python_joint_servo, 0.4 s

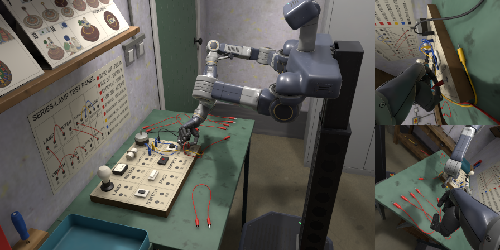R joints 59 82 -76 79 116 -92 -73, 466 -259 159, 0 0 -100, -8 100 0, 10, tips 17 30 106, 18 65 108, 6 44 74, -10 40 66, -21 39 60. L joints -7 93 -129 72 73 -106 83, 481 141 58, -31 73 -61, -92 -40 -1, 0, tips 17 -37 105, 19 -57 107, 7 -45 63, -10 -43 56, -22 -41 51. Torso joints 575. Base. Camera 80 1294 874, 29 -82 -50, -95 -30 -5
right.servo_j([1.035, 1.439, -1.326, 1.371, 2.019, -1.613, -1.271])
right.gripper.move(0.010)
right.move_thumb(0.017, 0.030, 0.106)
right.move_index(0.018, 0.065, 0.108)
right.move_middle(0.006, 0.044, 0.074)
right.move_ring(-0.010, 0.040, 0.066)
right.move_little(-0.021, 0.039, 0.060)
left.servo_j([-0.119, 1.629, -2.249, 1.258, 1.278, -1.853, 1.457])
left.gripper.move(0.000)
left.move_thumb(0.017, -0.037, 0.105)
left.move_index(0.019, -0.057, 0.107)
left.move_middle(0.007, -0.045, 0.063)
left.move_ring(-0.010, -0.043, 0.056)
left.move_little(-0.022, -0.041, 0.051)
torso.move(0.575)
base.move(0.000, 0.000, 0.000)

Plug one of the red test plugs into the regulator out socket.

right.servo_j([1.034, 1.439, -1.326, 1.369, 2.019, -1.614, -1.272])
right.move_thumb(0.018, 0.030, 0.106)
right.move_ring(-0.011, 0.040, 0.066)
right.move_little(-0.021, 0.040, 0.059)
left.servo_j([-0.126, 1.634, -2.224, 1.242, 1.276, -1.835, 1.455])
left.move_thumb(0.019, -0.043, 0.103)
left.move_index(0.021, -0.047, 0.101)
left.move_ring(-0.010, -0.043, 0.055)
left.move_little(-0.021, -0.041, 0.051)
